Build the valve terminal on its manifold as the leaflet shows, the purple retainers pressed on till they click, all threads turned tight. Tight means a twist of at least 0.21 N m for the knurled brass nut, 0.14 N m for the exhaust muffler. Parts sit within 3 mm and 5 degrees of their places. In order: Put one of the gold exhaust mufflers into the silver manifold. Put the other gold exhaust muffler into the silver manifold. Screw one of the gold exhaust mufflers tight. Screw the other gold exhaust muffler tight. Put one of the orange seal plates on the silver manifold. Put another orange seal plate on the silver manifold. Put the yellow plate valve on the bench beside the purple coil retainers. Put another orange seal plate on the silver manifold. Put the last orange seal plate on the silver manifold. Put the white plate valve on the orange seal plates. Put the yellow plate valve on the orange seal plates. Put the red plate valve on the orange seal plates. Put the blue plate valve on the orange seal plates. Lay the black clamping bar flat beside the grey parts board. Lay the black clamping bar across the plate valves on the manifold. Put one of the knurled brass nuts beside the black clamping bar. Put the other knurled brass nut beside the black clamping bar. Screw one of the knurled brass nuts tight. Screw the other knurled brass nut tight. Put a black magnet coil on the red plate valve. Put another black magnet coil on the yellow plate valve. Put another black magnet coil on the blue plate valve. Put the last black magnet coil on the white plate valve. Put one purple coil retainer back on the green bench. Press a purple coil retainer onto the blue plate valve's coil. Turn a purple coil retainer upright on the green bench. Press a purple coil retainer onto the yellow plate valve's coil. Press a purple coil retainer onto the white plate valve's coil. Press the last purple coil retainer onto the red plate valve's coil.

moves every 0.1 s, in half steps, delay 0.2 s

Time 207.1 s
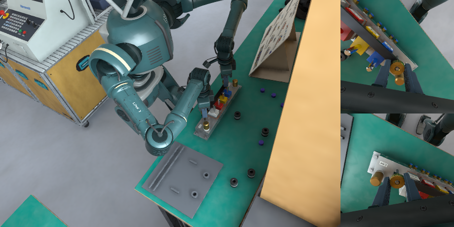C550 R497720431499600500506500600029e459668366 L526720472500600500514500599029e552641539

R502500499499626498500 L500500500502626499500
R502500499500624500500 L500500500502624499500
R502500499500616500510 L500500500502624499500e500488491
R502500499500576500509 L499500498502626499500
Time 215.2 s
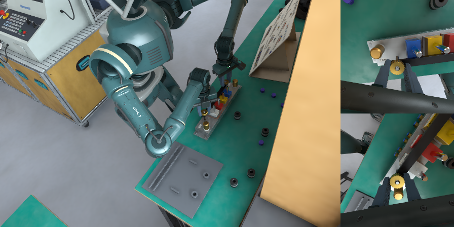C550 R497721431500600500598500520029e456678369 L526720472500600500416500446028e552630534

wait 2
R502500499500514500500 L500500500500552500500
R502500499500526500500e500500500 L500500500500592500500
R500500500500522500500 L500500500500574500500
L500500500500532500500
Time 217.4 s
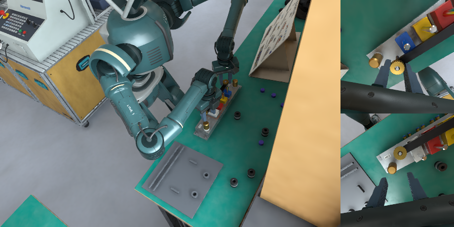C550 R502711417498600502571500570043e453664360 L526720472500600500401500488028e552629534

R528510442500400504500
R529512444499400503500
R529514444499400503500
R530516445499400503500
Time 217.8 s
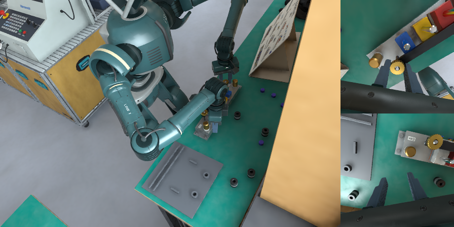C550 R508713404494600500507500600043e451661358 L526720472500600500401500488028e552629534

R532516446499398503500
R535516447496398502500
R535518447496400500500
R535520447496400500500
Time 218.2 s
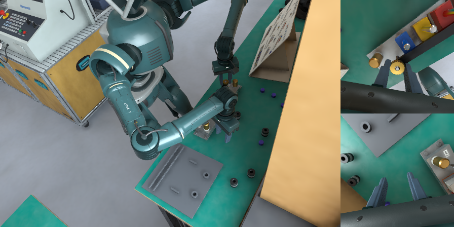C550 R514716393493600496440499580043e452658358 L526720472500600500401500488028e552629534

R535520447496400502500
R538520448496400500500
R541522449497400499500
R541522446497398499500
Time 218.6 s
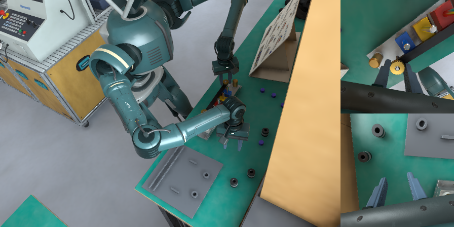C550 R521720382497599490402500521043e453657359 L526720472500600500401500488028e552629534

R543524445496398497500 L500500500500502500500
R544524442496402497500 L500500500502514499500
R540524447496410497500 L500500500502524499500e499492489
R527514465496442497500 L499500498500522500500
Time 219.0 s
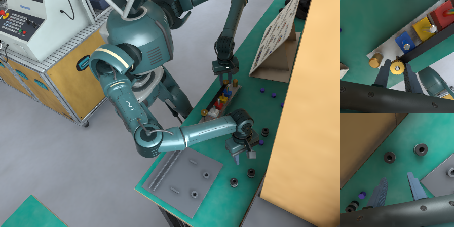C550 R530725371506599490413500451043e454657359 L526720472500600500401500488028e552629534

R509506488499476498500
hold
hold
R501512497
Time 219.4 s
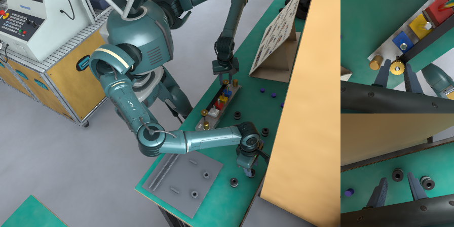C550 R535728363511599492441500419043e456658360 L526720472500600500400500499029e552628533

R501526497
R501534497
R499532498
R500524500
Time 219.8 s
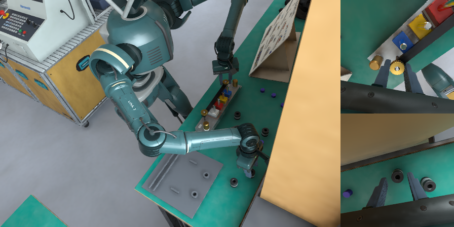C550 R535731363511599492441500419043e456659361 L526720472500600500400500499029e552628533

R500514500500500500476
R500506500
hold
hold
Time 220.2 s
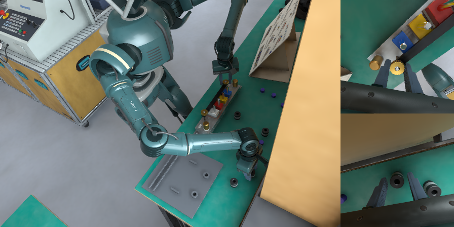C550 R535736363511599492441500419042e457661362 L526720472500600500400500499029e552628533

hold
hold
R500496500
R501470502500496500500
R499438503500492500500
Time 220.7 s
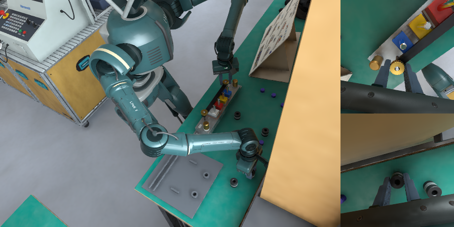C550 R535736363511599492441500419027e457661362 L526720472500600500400500499029e552628533

R498406508499486498500
R494390519500480500500
R491384539500474500500
R487396559501472502500e493450490 L500500500500502500510
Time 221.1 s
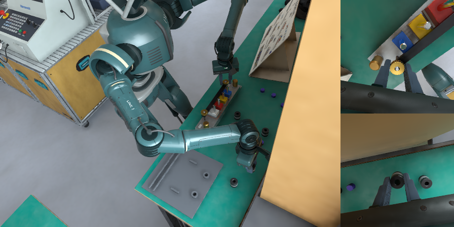C550 R535722364512599492447500415027e455656360 L526720472500600500400500500029e552628533

R477428585501472502500e497460495 L500500500500502500509
R471460606499472503500e502476499
R469484619500470500500e509492504
R469494624500470500500e519502510 L500496500
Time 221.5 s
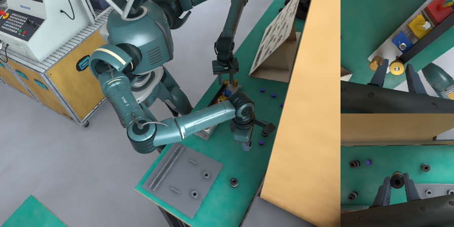C550 R532703378513599495465500406027e453647357 L526720472500600500400500500038e552628533

R470500625501470502500 L501476502500498500500
R470504625501472502500 L500456509500492500500
R470502625500472500500 L505440534500476500500
R467502624500472500500 L507440564500460500503
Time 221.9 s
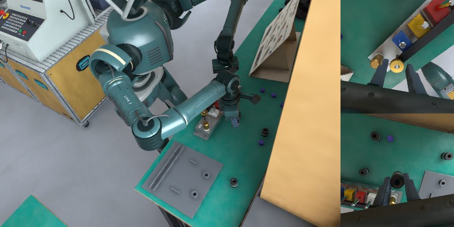C550 R525702403514599498486500401027e457646359 L526717472500600500400500499038e551628533

R467502624501472502500 L512446586500450500500
R470506621501474502500 L514456593500448500500e456514633
R474516603500478500500 L511466585500452500500e451528620
R481526578502484499500 L509474572501462502500
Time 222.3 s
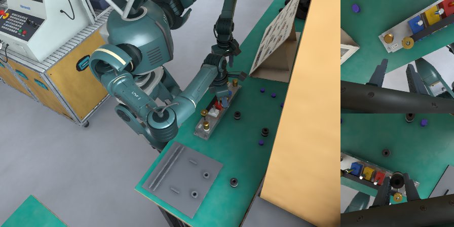C550 R519702429514599500505500400027e467647366 L528705486500600500404500471041e547623551

R490520544502490499500 L505486543503480501500
R497506515
L500500500
L500500500500500500500
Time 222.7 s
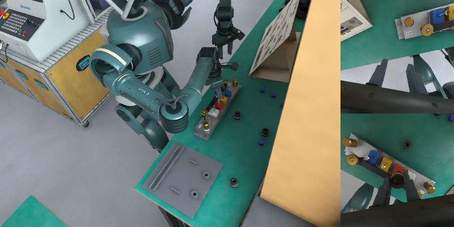C550 R515706443514599502516500401027e475649374 L530701498500600500413500451041e537629571

R500500500
hold
hold
hold
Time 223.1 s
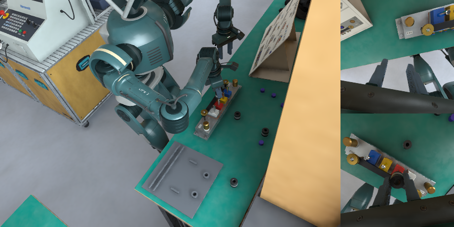C550 R515706443514599502516500401027e475649374 L530701498500600500413500451041e537629571

hold
R502500499
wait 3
R498510501
R498518501
R498520501
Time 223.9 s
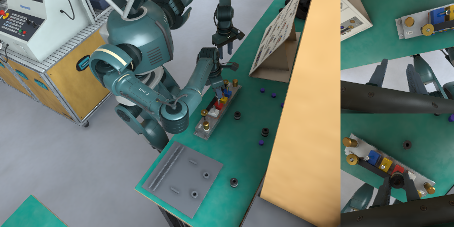C550 R515706443514599502516500401027e475649374 L530701498500600500413500451041e537629571

R500516500
R500518500
R500524500
R500528500
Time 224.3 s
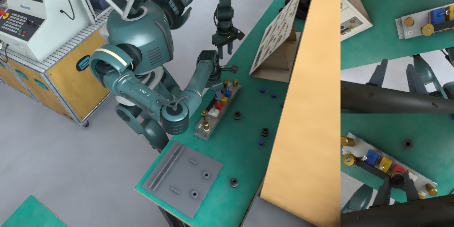C550 R515710443514599502516500401027e475651374 L530701498500600500413500451041e537629571

R500530500
R500526500
R500524500
R500518500
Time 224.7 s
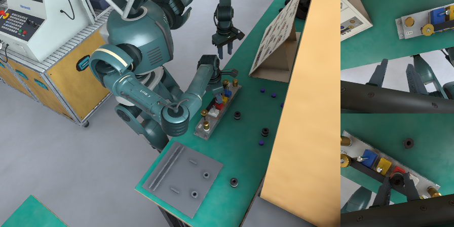C550 R515715443514599502516500401027e475654374 L530701498500600500413500451041e537629571

R500512500
hold
hold
R500504500501500502510
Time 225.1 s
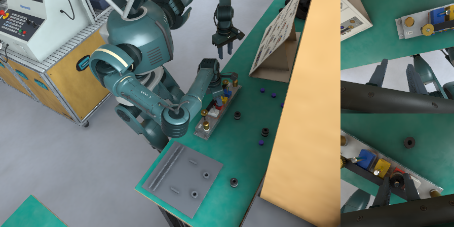C550 R515719443514599502516500401027e475656375 L530701498500600500413500451041e537629571

hold
hold
hold
R499484498500502500500
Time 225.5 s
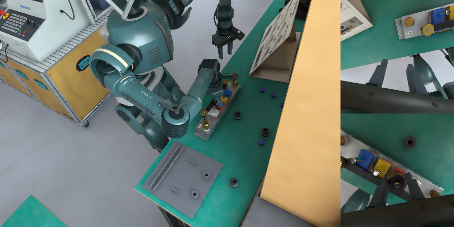C550 R515720443513599503516500401037e475657375 L530701498500600500413500451041e537629571

R500454496
R501438472498508501500 L505504484500498500500
R502444431499516503500 L516512457500494500500
R504462393500524504506 L525522425500490500503
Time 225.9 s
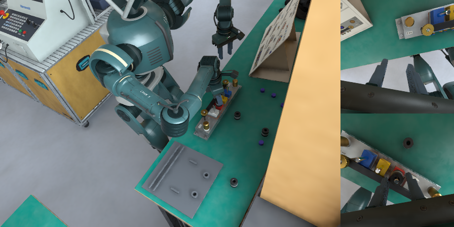C550 R515714442514599502515500401037e474654374 L530701498500600500413500451041e537629571

R505482375500526504500 L533530401500488500500
R503494371500528504500 L537534387500486500500e548490370
R503500371500528504500 L539536382500484500500
R503500371501530506500 L539534379499482498500
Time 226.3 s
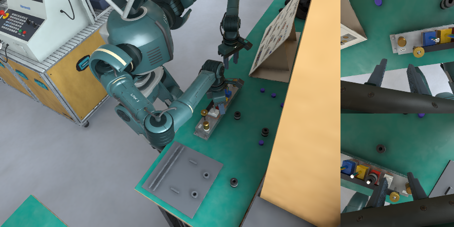C550 R516707420511599500498500400043e464649364 L535706481500600500417500445044e546626555

R505500370501530506500 L538536380499482498500
R506500372501530506500 L539536379497482499500
R503500371500530504500 L539536379497482499500
R502504374500530504500 L540534381497482499500
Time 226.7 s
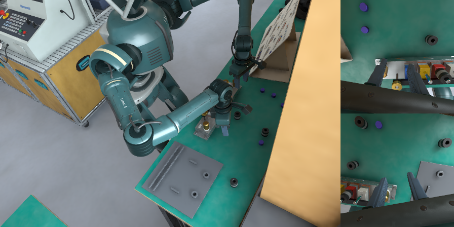C550 R517707394507600499477501403043e450648356 L543714457500600501424501435044e552628528

R504510373500530504500 L540534381499484498500e479538384
R506530388500528504500 L539534383500484500500
R504558411502526504500 L538534389499486498500
R502578436502522504500 L535532400497486499500
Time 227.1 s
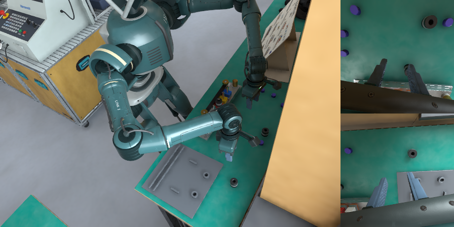C550 R518709367503600499456500410043e443648353 L551721432500600501433500426044e550636505

R501580463501518502500 L531526410497490499500
R500574484499514503500 L527522424499492498500
R500550496498508501500 L517514452499494498500
R501522497500504500500
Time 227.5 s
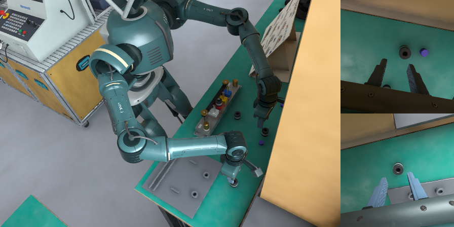C550 R518724356500600500443500418043e443653354 L557727412499600500440500420044e540647483

R501502502
hold
hold
hold
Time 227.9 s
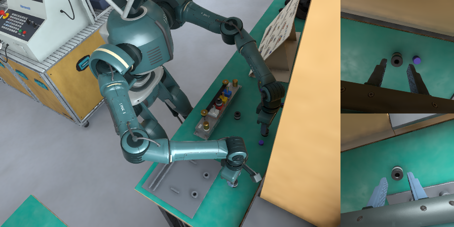C550 R518728355500600500441500419043e445656355 L558728408500600500441500419044e534652475

L502512499
L503526501
L500534500
L500530500
L500524500
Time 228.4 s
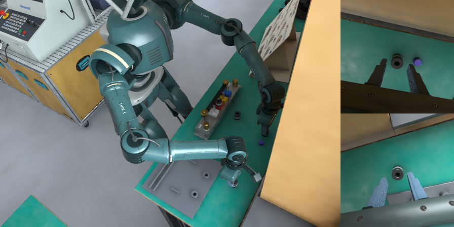C550 R518728355500600500441500419043e445656355 L559731408500600500441500419044e533653475

L500516500500500500475
hold
hold
L500500500
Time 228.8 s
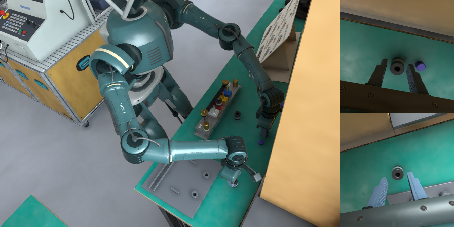C550 R518728355500600500441500419043e445656355 L559736408500600500441500419037e531657474

L500496500
L500470500500504500500
L499440503500512500500
R500500500 L495408507500520500490
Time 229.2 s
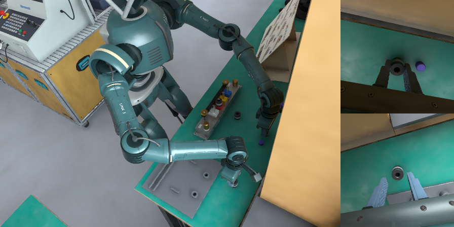C550 R518728355500600500441500419043e445656355 L558736408500600500441500419027e531657474

L484392517500528500500
L471390534500534500500
L455404551501538502500
L437436573503540501500e538432579
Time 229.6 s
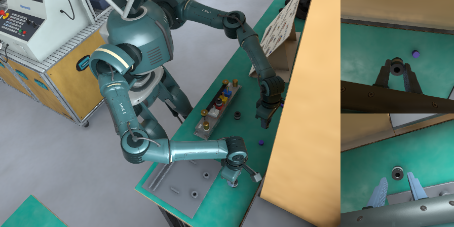C550 R518728355500600500441500419043e445656355 L557719409500600500431500428026e538645480

L424468586503540501500e533446582
L416490593501538502500e527462581
L417498595501538502500e521474573
L415502596503538501500e515478567
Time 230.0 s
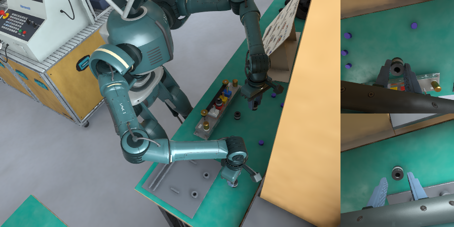C550 R518728355500600500441500419043e445656355 L546705423501600500414501449026e546631496

L418504592503536501500e512484560
L426508583501530502500e508490548
L441512568501522502500e505498534
L464510540501512502500e502502517
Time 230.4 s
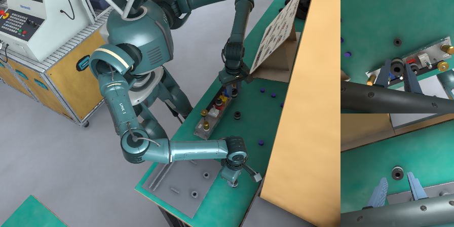C550 R518728355500600500441500419043e445656355 L529705442501600500403501474026e550625510

L485504515501506502500e500500504
hold
hold
L502510499
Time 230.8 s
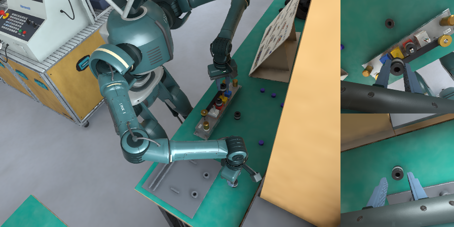C550 R518728355500600500441500419043e445656355 L520706451500600500401500484026e550625515

L502520499
L501522497
L501518497
L500520500
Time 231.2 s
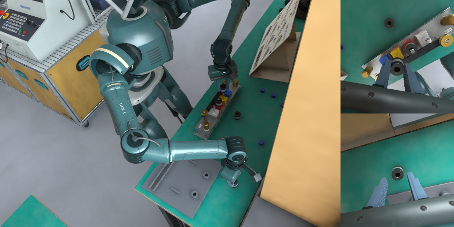C550 R518728355500600500441500419043e445656355 L521708451500600500401500485026e551626515

L500526500
L500528500
L500528500
L500526500
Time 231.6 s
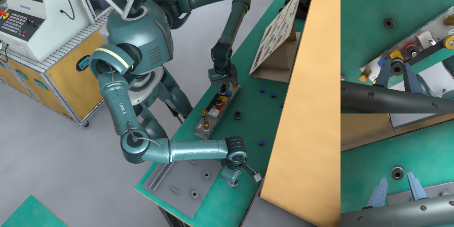C550 R518728355500600500441500419043e445656355 L521713451500600500401500485026e551629514

L500524500
L500518500
L500512500
hold
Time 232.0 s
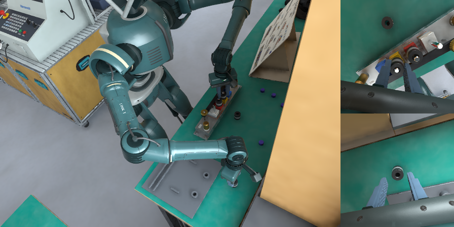C550 R518728355500600500441500419043e445656355 L521718451500600500401500485026e551632512

hold
hold
L500504500500500500510
hold
hold
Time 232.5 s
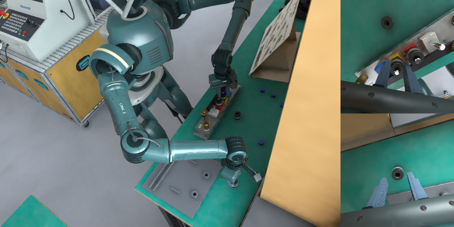C550 R518728355500600500441500419043e445656355 L520719451500600500401500485026e551633512

hold
L502484499
L502456499500498500500
L517444477500492500506
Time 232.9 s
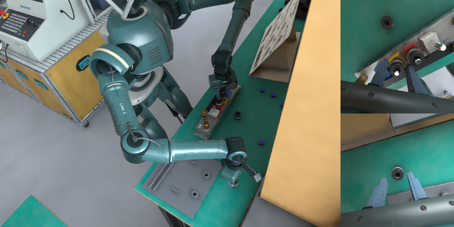C550 R518728355500600500441500419043e445656355 L520720451500600500401500485036e551633512

L544456442500484500500
L560496422500476500500e491504453
L558544426500474500500
L541576446500474500500
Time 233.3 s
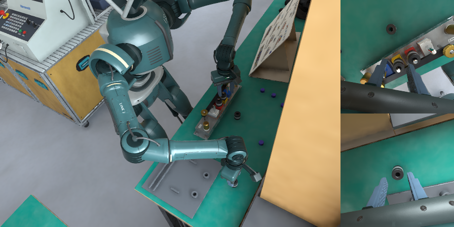C550 R518728355500600500441500419043e445656355 L525711445500600500402500479042e551629511

L523590472500478500500
L510572490499486498500
L504538498499494498500
hold
